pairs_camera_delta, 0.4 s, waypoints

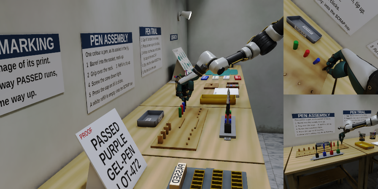R 221 19 1505, 0 98 21, -98 -4 19, 5, tips 15 37 124, 24 57 126, 6 57 125, -10 40 61, -21 40 55. Base. Camera 394, -5 -98 -20

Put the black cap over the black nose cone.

position x=-1 y=-9 z=-2 rotation rx=-0.1 ry=+0.0 rz=-0.1 grip=-5 thumb thumb_x=+1 thumb_y=+11 thumb_z=-3 index index_x=-2 index_y=-6 index_z=-2 middle middle_x=+0 middle_y=-5 middle_z=-2 ring ring_x=+0 ring_y=+1 ring_z=-3 little little_x=+0 little_y=+0 little_z=-2
